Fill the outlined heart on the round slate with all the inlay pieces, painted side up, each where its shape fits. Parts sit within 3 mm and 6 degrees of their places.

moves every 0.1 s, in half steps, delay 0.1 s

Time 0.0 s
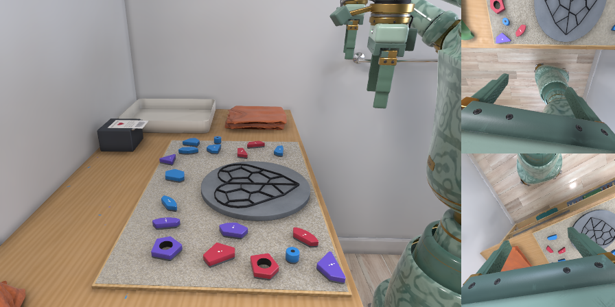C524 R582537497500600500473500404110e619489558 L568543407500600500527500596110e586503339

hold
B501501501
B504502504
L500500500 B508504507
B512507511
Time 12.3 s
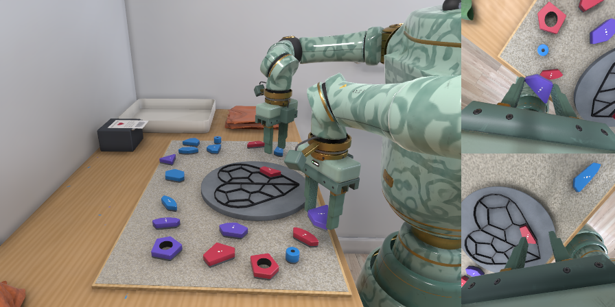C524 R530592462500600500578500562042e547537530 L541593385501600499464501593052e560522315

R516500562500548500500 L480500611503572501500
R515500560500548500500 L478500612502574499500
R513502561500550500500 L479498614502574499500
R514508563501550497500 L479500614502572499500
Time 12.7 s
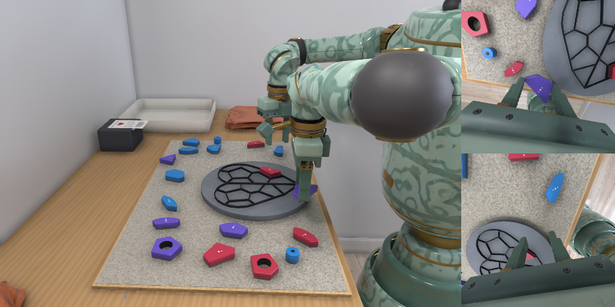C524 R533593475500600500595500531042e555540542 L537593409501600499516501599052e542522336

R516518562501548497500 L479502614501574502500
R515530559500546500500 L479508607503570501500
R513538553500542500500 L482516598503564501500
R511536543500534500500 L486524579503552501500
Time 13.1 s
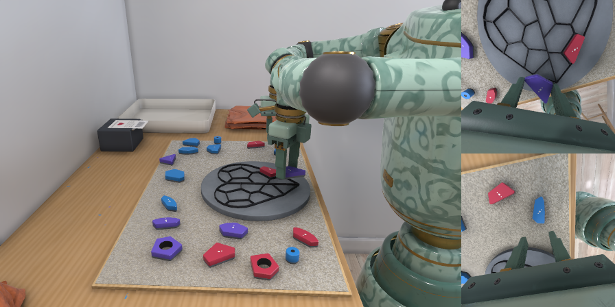C524 R536597487500600500600500497042e565543552 L533594432501600499563500578052e534525359

R509530531502524499500 L489524557501538502500
R504520518501514502500 L493516532500522500500
R503508508500506500500 L496508512
R501500502500502500500 L498502501503502501500
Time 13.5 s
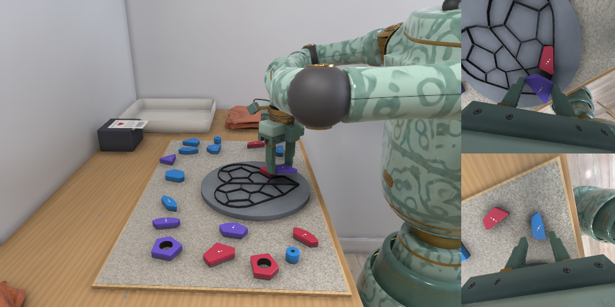C524 R538603493500600500598500481042e571547556 L531598442501600499580500560052e532531371

hold
L500498500500500500500
hold
hold
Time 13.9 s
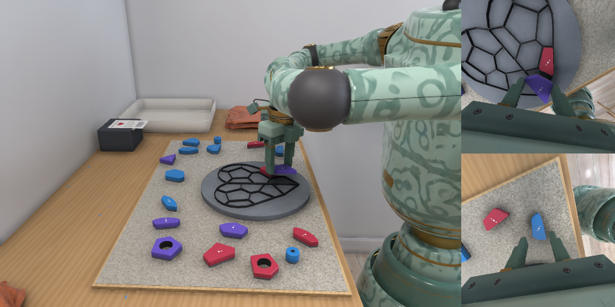C524 R538603493500600500598500481042e572547556 L531598443501600500580500560052e532532371

R502514499 L500518500
R504530499 L501534502
R502530499 L501532504
R500520500 L501518502
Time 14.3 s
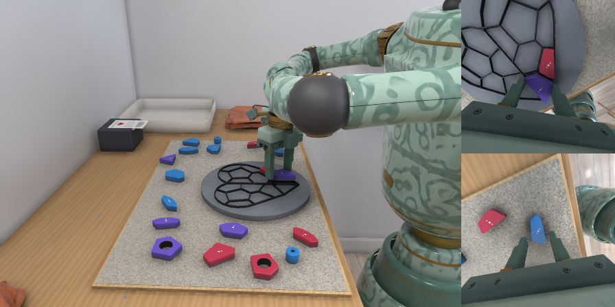C524 R538607493500600500598500481042e572548556 L531603443501600500580500560052e532534372

R502510499 L502508499
L500504500
Le501510497
hold
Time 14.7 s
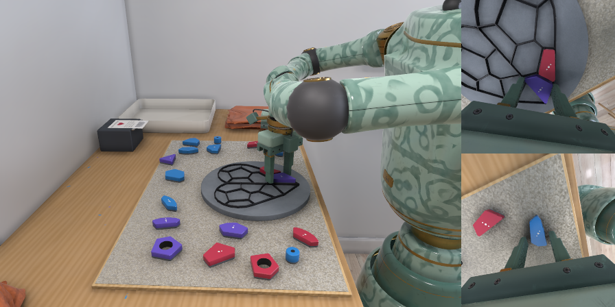C524 R538609493500600500598500481042e572550556 L531604443501600499580500560052e532536372

hold
R500498500500500500460 L500500500502500499510
R500498500500500500460 L500500500500500500506
R500500500500500500472
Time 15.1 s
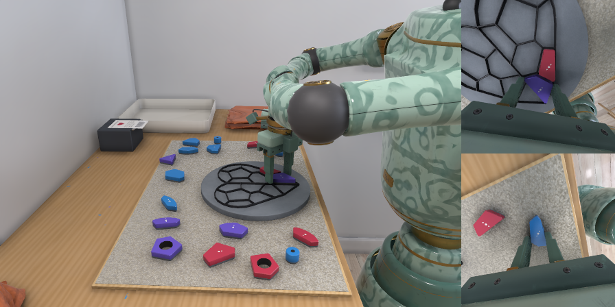C524 R538609493500600500598500481027e572550556 L531605443501600500580499560062e532537372

hold
R502494499 L502494499
R502472499 L502472499
R499446498500498500500 L499448498500498500500
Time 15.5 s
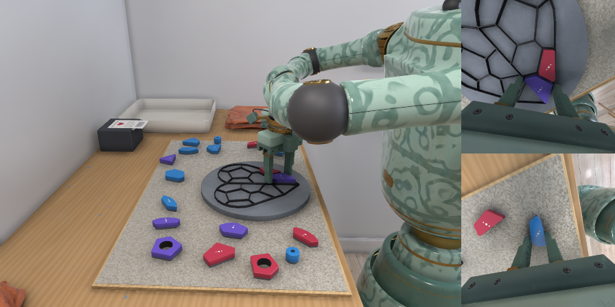C524 R538608493500600500598500481027e572550556 L531604443501600499580500560058e532537372

R495432487500486500500 L489440483500492500500
R485434471500474500500 L480450461500484500492
R472452453500456500500 L462472435500474500500
R463468439500442500500 L451490418500464500500
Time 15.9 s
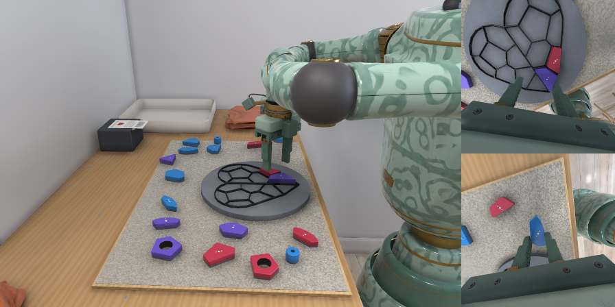C524 R536595489500600500600500494027e568544555 L527593438501600500575500566050e532529368

R459484432500436500500 L445498405500460500500
R457494428500434500500 L444498403500460500500
R457502426501430502500 L441500402500458500500
R457508426499430503500 L441506400500458500500
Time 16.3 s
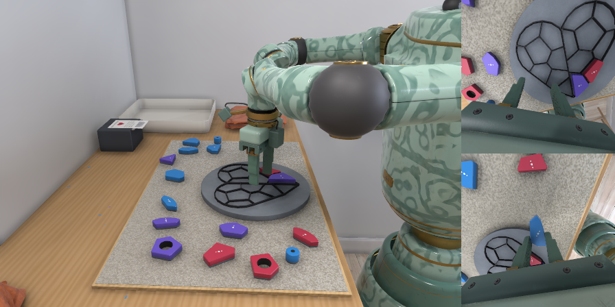C524 R527593475501600501591499541027e556540543 L515593418501600500553500585050e535527352

R461516433498438501500 L446524409500462500500
R465520443498444501500 L452540419500466500500
R474522456499458503500 L464546441498474501500
R484518472499472503500 L475538460499482503500
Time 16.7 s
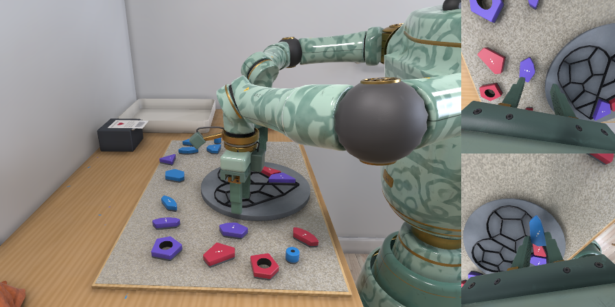C524 R518596462501600501565499576027e547538529 L504599400501600500528499596050e540530340

R493510486498484501500 L489522481
L498506494
R503500501500500500500 L500500500500500500500
hold
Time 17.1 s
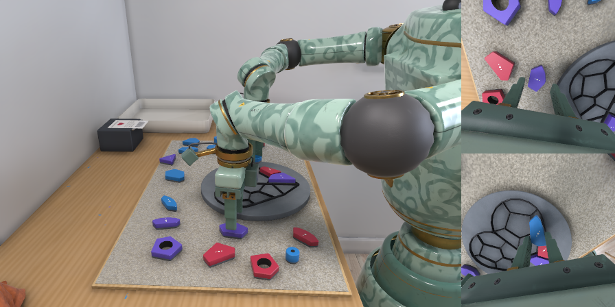C524 R516598459500600500557500582027e545539525 L502603396501600500523500597050e541533337

hold
R500498500
hold
L503496501
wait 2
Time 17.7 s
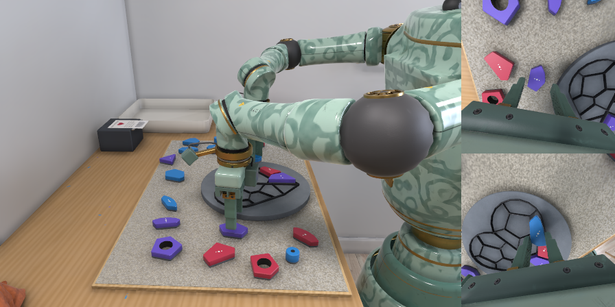C524 R516598459500600500558500582027e545539525 L502603396501600500523500597050e541533338

hold
R502518499 L500516500
R502534499 L499530498
R500534500 L500530500
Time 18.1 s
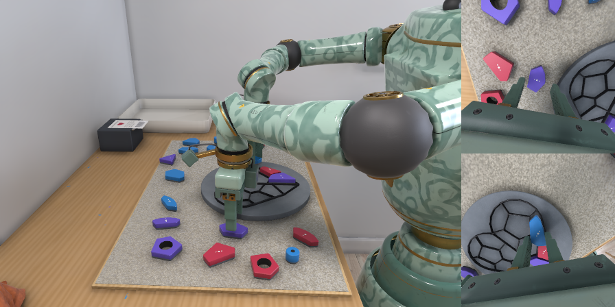C524 R517601459500600500558500582027e545539525 L502605396501600500523500597050e541533338

R500520500 L500518500
L502508499
hold
R500500500
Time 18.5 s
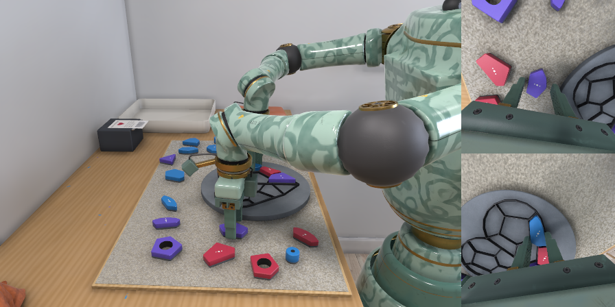C524 R517605459500600500558500582027e546542524 L502609396501600500523500597050e541536338

hold
R500500500501500502510 L501500502500500500460
R502498499501500502506 L503498501500500500460
L502498499500500500460
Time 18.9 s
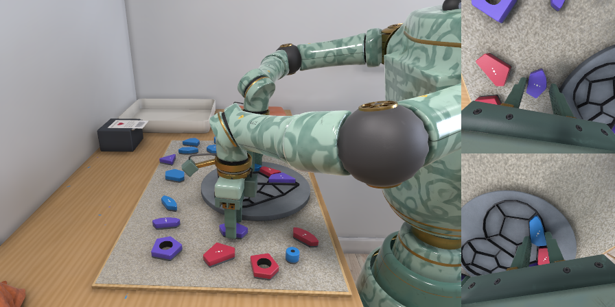C524 R516605459499600500558500582037e546543524 L502609396501600500523500597034e541536338

L500498500500500500490
R501494502 L500494500500500500490
R501472502 L502472499500500500490
R501448504 L501446502
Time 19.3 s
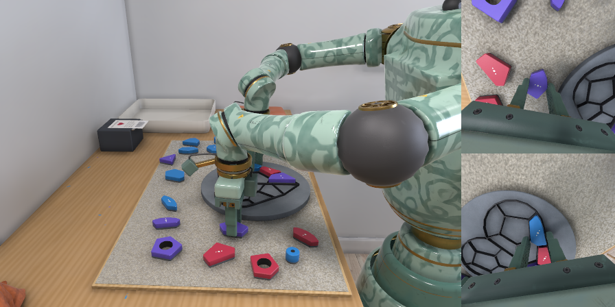C524 R517604459500600500558500582033e546542524 L502608396501600500523500597034e541536338

R505440520500492500500 L502432516500492500500
R509448542500480500506 L501434533500484500500
R512468570500468500500 L498450554498476501500
R515490590501460497500 L497470569498470501500
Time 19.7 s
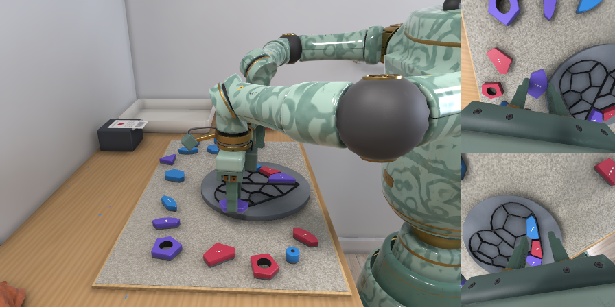C524 R517593465499600500550500587039e547535529 L502595400501600500515500599034e540529339

R516498605501456497500 L499486579500464500500
R518500608500454500500 L497494582500462500500
R518502608500452500500 L496500582501462502500
R518508608500450500500 L496506584501462502500
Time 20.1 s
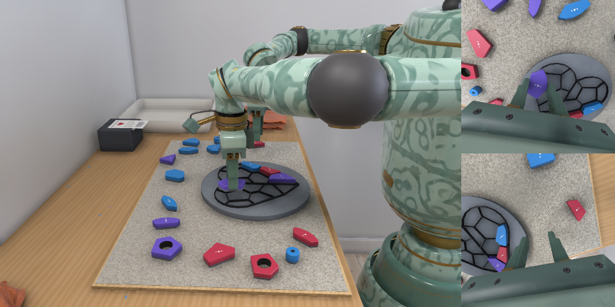C524 R521593487500600500519500598039e557531545 L501592417501600499489501599034e535524353

R514526599502454499500 L497516575501464502500
R513542589502460499500 L498520566501468502500
R511546566502470499500 L497520550503476501500
R507538544500480500500 L500516534502484499500
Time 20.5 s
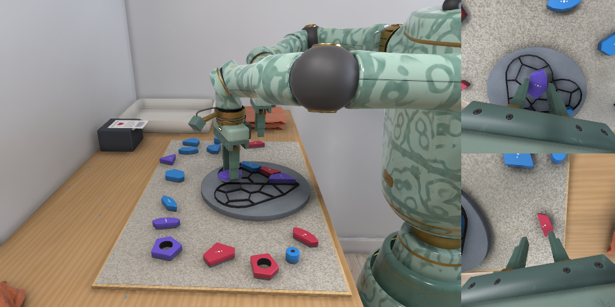C524 R524599507500600500488500599039e570531558 L500596432501600500465501594034e532524368

R504522522 L499508515
R503508508
L502498499
hold
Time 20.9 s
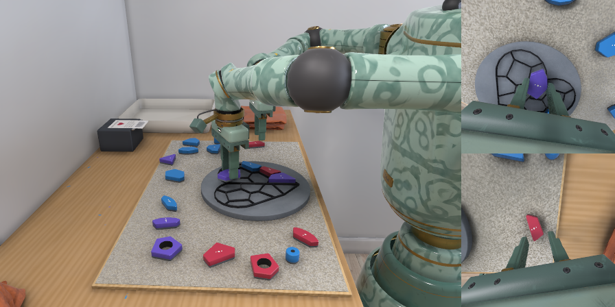C524 R525603511500600500482500598039e574533561 L500598435501600500460500592034e532526373

hold
L500498500
hold
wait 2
R501514497500498500500 L502518499
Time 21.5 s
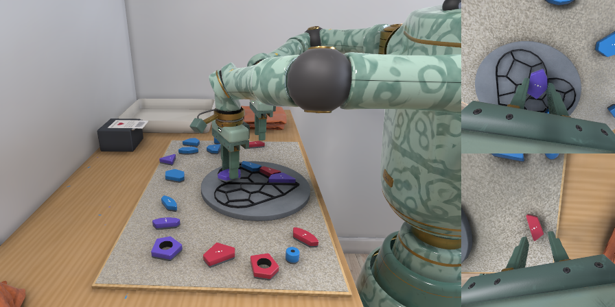C524 R525603511500600500482500598039e574533561 L500598436501600500460500592034e532526373

R501528497 L502536499
R499530498 L500536500
R500520500 L500520500
L500506500
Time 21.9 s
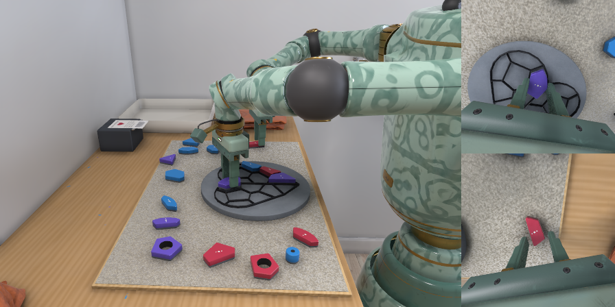C524 R525608510501600500481500598039e574535560 L500604436501600500460500592034e532529374

hold
hold
L502500499
R502500499500500500461 L502500499501500502510
L502498499501500502507
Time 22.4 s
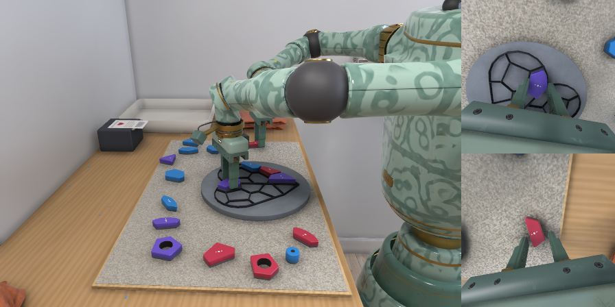C524 R525609510500600500481500598039e574535560 L500604436501600500460500592034e532530374

hold
R500498500
R500494500 L500496500
R500472500 L502472499
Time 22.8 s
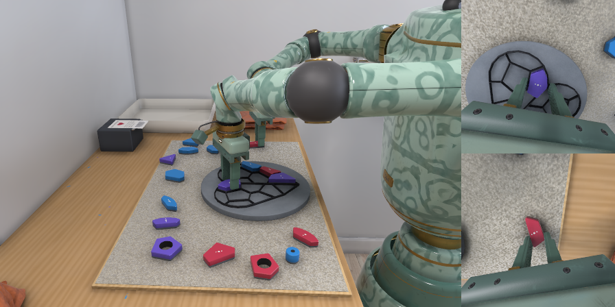C524 R525609510500600500481500598024e574535560 L500604435500600500460500592041e532530373

R501446496 L504448499
R498432477501502502500 L514440486500510500500
R495434455500506500500 L527450469499522498497
R486450426500508500500 L541472447499538498500
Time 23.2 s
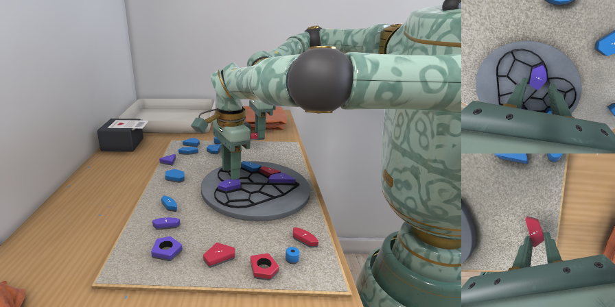C524 R525600509500600500482500598024e573532560 L501596435500600500463500593041e532525371

R481468405500510500500 L554492432499550498500
R478484391500510500500e426492431 L562500425499558498500
R476492385500512500500 L565500421500560500500
R476498385500512500500 L566500419499562498500
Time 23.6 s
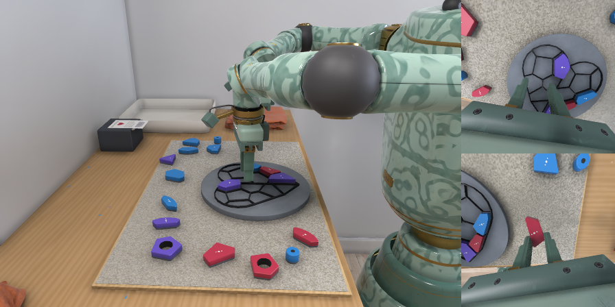C524 R521593491500600500489500599024e561529550 L511592422500600501495499600038e535523355

R478500385498512501500 L568502418499562498500
R478500385499512503500 L569506420499560498500
R479502388499512503500 L565512421497560499500
R479512395498512501500 L560528425497556499500
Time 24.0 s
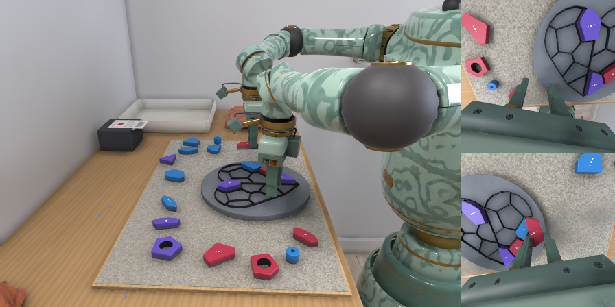C524 R515592467500600501498499600024e547530530 L524592405500600501538499593038e542525336

R481522407498510501500 L555544434499550498500
R486526431500508500500 L544546450499538498500
R491522457 L529536468499524498500
R494512479 L516522486500514500500
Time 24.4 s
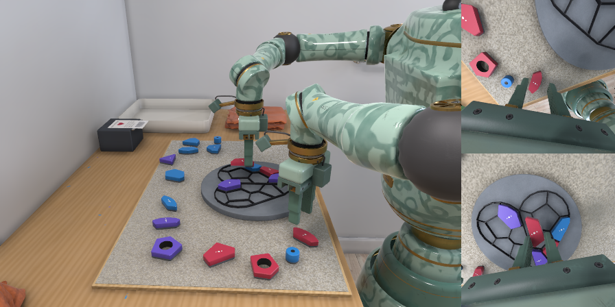C524 R511596447500600501505499600024e541533512 L535600392500600501568499573038e552532322

hold
hold
hold
hold
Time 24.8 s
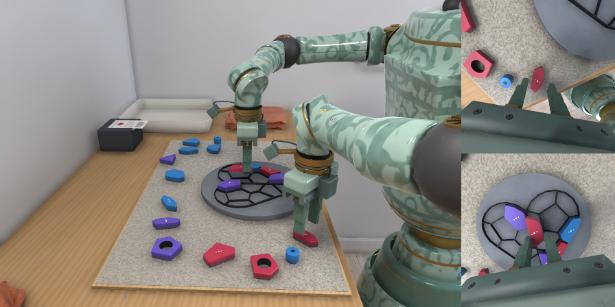C524 R510598445500600501505499600024e540535509 L537603390500600501572499569038e554534320

hold
R501500502
hold
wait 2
R502518499 L500514500
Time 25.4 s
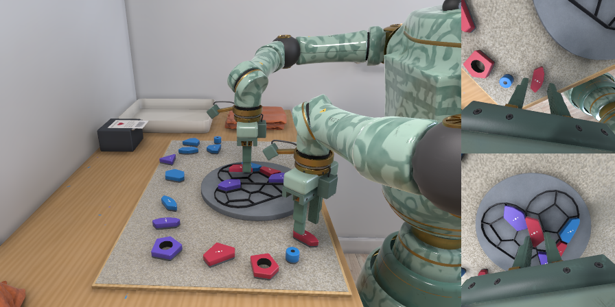C524 R510598445500600501505499600024e540535509 L537603390500600500572499569038e554534321

R500536500 L500530500497500499500
R500536500 L499530498
R500520500 L500520500
L502508499
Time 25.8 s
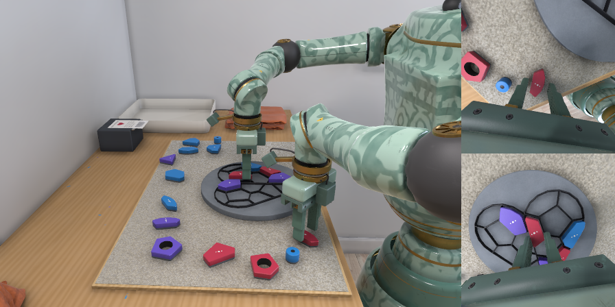C524 R510604445500600501505499600024e541538509 L537607390501600499572500569038e553536322

hold
R501500502
hold
R501500502501500502510 L502500499500500500462
R501498502501500502506
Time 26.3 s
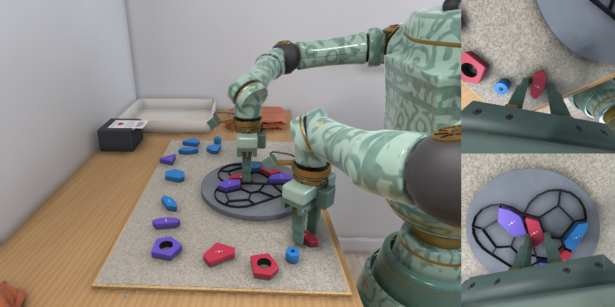C524 R510605445500600500505500600024e541539509 L537609389501600499572500569038e553537321

hold
L501498502
R502496499 L501494502
R502472499 L500472500
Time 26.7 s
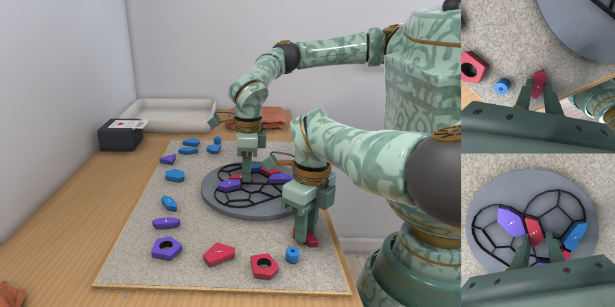C524 R510605445499600501505499600030e541539509 L537609389501600499572500569023e553537321

R501448502 L501446504500498500500
R493438517500498500500 L497432522501488502500
R485448535499496498511 L490434548500474500500
R475470560499496498500 L482452579500456500500
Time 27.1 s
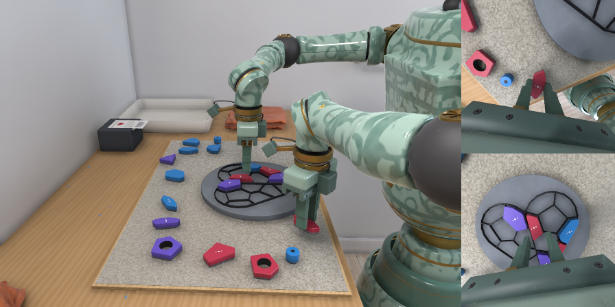C524 R510596446499600501505499600030e541533511 L537599391500600500570500572023e552532322

R466490578500494500500 L475470602500444500500
R461498588500494500500 L472486616500436500500e436480612
R460498591500494500500 L472494623501432502500e444486618
R461498593500494500500 L471498625501430502500
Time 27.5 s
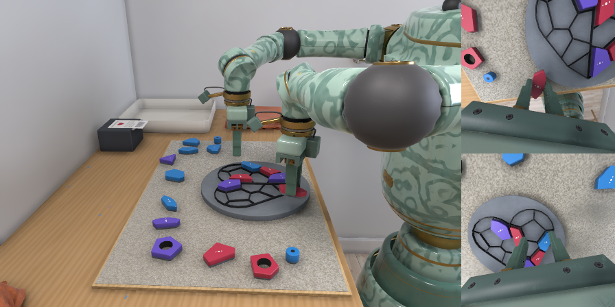C524 R503593461500600500501500600041e543530520 L532592411501600499539500592023e540524341

R459500593500492500500 L471500625501432502500
R458500591500492500500 L471498625503432501500
R460502589501494502500 L472500623503432503500
R464508583501494502500 L474506616501436504500
